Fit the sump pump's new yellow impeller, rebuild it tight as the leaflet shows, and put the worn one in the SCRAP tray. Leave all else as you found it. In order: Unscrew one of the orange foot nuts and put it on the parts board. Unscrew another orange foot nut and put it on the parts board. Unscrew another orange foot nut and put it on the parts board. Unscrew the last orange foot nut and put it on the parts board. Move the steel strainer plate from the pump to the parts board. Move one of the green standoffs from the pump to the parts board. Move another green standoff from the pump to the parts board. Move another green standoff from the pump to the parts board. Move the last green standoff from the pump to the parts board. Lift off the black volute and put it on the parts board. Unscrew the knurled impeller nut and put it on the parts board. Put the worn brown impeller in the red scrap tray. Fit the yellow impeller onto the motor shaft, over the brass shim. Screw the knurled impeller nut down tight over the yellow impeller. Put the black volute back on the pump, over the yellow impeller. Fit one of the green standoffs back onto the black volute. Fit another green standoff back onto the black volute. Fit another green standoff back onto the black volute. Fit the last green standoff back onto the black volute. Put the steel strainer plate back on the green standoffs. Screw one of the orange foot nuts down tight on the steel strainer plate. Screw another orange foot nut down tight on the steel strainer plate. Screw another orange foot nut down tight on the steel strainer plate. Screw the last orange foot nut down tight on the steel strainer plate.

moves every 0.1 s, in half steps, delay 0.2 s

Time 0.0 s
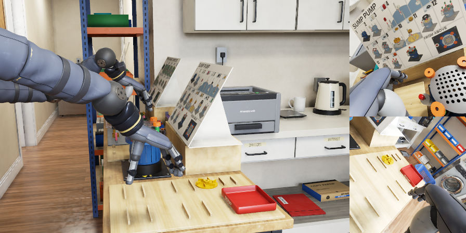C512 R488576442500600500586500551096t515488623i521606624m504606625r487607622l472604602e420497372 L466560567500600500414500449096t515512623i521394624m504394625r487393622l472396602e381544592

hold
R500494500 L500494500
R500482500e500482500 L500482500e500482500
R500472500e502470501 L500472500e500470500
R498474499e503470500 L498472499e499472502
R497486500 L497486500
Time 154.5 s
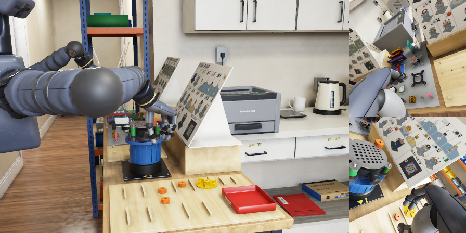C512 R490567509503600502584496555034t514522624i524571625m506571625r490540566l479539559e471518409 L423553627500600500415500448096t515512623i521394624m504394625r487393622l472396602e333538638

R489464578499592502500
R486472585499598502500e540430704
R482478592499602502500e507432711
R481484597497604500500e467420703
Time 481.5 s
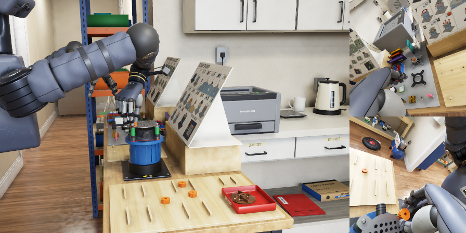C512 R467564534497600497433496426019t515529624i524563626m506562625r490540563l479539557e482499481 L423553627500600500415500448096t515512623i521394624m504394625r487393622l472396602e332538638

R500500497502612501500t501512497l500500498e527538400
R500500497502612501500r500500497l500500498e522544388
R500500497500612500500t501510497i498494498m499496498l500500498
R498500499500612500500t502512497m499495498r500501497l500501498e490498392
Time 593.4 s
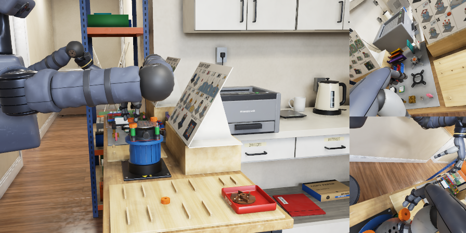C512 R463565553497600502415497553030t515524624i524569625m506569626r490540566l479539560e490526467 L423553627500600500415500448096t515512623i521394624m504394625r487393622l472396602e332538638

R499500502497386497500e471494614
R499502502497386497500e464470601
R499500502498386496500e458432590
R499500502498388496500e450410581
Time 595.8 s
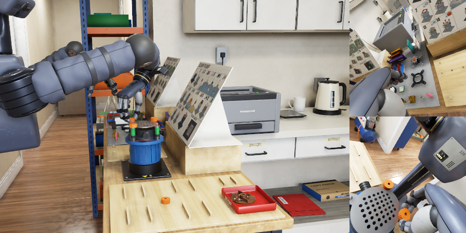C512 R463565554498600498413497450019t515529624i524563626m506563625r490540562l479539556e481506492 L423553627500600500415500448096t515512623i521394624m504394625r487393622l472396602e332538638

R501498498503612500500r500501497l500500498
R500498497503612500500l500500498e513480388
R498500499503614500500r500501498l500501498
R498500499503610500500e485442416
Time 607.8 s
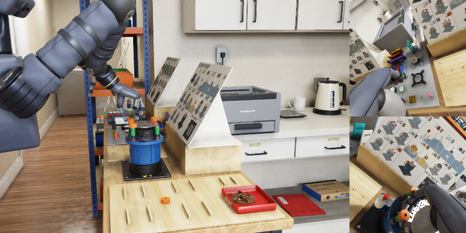C512 R463565554504600501600495506019t513529624i523562625m507563625r490543556l478542551e465478491 L423553627500600500415500448096t515512623i521394624m504394625r487393622l472396602e332538638

R499502502498568499500
R498502499497526500500m499492498
Rt502511497m499491497
hold
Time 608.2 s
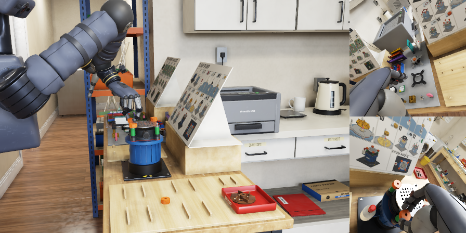C512 R463564554505600498585495447017t517531624i523561625m507565626r490543556l478542551e462481502 L423553627500600500415500448096t515512623i521394624m504394625r487393622l472396602e333538638

R498502496t501509498i499497499m499493498
Rt501503499i500499499m500497499
R498500496500498500500t501499500i500501500m500501500
R498488496t501498500i500502500m500502500
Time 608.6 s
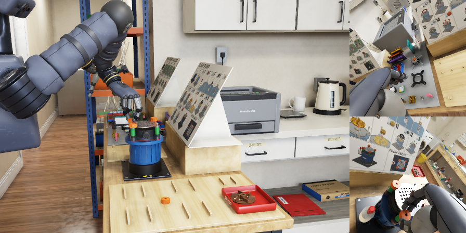C512 R463564554504600498584495446018t517530624i523561625m506565626r490543556l478542551e462481502 L423553627500600500415500448096t515512623i521394624m504394625r487393622l472396602e333538638

R498472496t500497500i500503500m500503500
R504470493502494501500t500497500i500504500m500504500
R511476483500486500500t499490500i500511500m500510499r500499502l500500502
R529482459500472500500t498491500i500510500r500498506l501498505e517476436
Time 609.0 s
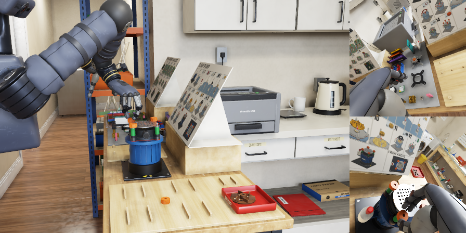C512 R463561553504600498585495447024t518527624i524565625m507567626r490543556l478542551e462479499 L423553627500600500415500448096t515512623i521394624m504394625r487393622l472396602e333538638

R548484431500458500500r500499504l500499503
R560488407499446502500r500497504l501498505
R565494395499436502500t499499500i500501500r500498504
R561500394500432500500e535524307
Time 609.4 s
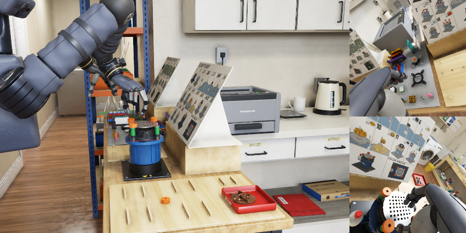C512 R471557542505600499595495470043t516518624i524575625m507577625r490542561l478540555e468475477 L423553627500600500415500448096t515512623i521394624m504394625r487393622l472396602e332538638

R554500396500432500500r500500502l500500502e512540298
R547502401498434499500r500500502e490564298
R539508407498436499500e477594307
R534512411500440500500r500501501e464624323
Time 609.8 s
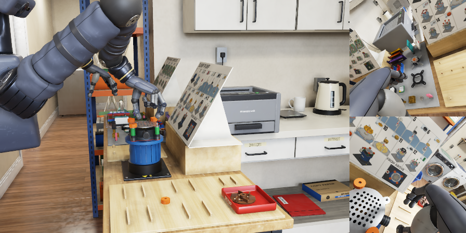C512 R483557519504600501598496521044t515517624i524576625m507577625r490540565l479539559e471484433 L423553627500600500415500448096t515512623i521394624m504394625r487393622l472396602e332538638

R530518415500442500500
R526526420498444499500
R522532422498444499500
R516546425500440500500e429644435 Le502500501
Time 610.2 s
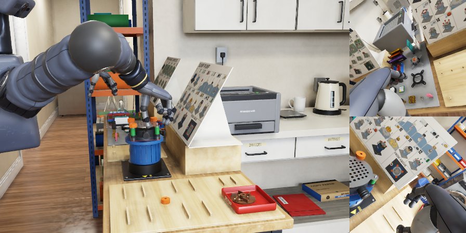C512 R490560500503600503578496562044t515517624i524576625m507577625r490540566l479539560e461515400 L423553627500600500415500448096t515512623i521394624m504394625r487393622l472396602e332538638

R513560422500438500500e430602456
R512580427498434499500e439556467
R508598438498430499500
R505606457498434499500
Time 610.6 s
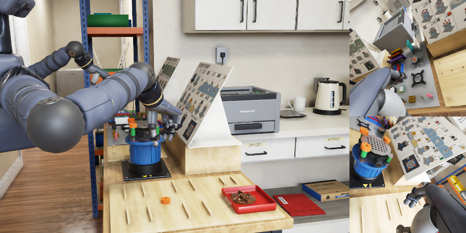C512 R493571483501600504543495590044t515517624i524576625m507577625r490540566l479539560e446538389 L423553627500600500415500448096t515512623i521394624m504394625r487393622l472396602e332538638

R504604474500440497500e522470508
R502584486500450497500e537460515
R500556494498464499500
R500534500498478499500
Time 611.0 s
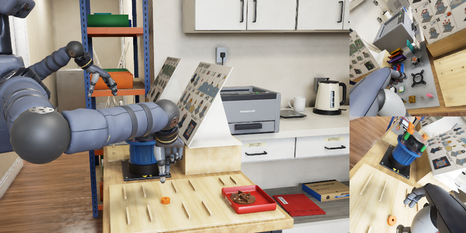C512 R494594475500600504497496600044t515517624i524576625m507577625r490540566l479539560e449534390 L423553627500600500415500448096t515512623i521394624m504394625r487393622l472396602e333538638

R500528500
R500518500500496500500
R500506500
hold
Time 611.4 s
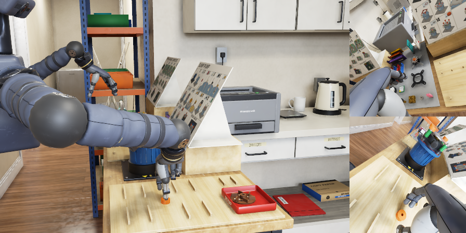C512 R494602475500600504483496598044t515517624i524576625m507577625r490540566l479539560e453532392 L423553627500600500415500448096t515512623i521394624m504394625r487393622l472396602e333538638

hold
R497484500
R497470500
R500468500
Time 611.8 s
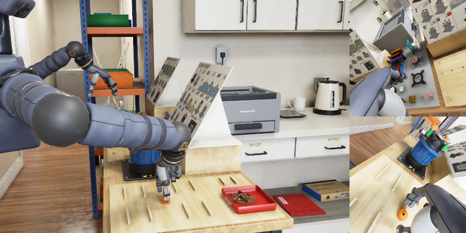C512 R494602475500600504482496598044t515517624i524576625m507577625r490540566l479539560e453532392 L423553627500600500415500448096t515512623i521394624m504394625r487393622l472396602e333538638

R500474503
R502480507
R504488508
R504510508
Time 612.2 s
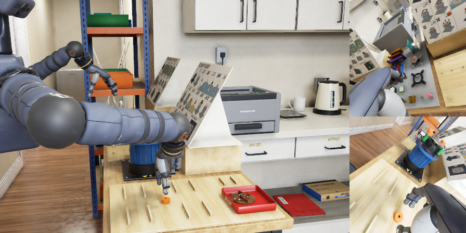C512 R494595475500600504482496598044t515517624i524576625m507577625r490540566l479539560e452532392 L423553627500600500415500448096t515512623i521394624m504394625r487393622l472396602e333538638

R502532507
R502538504
R502532501
R500518500
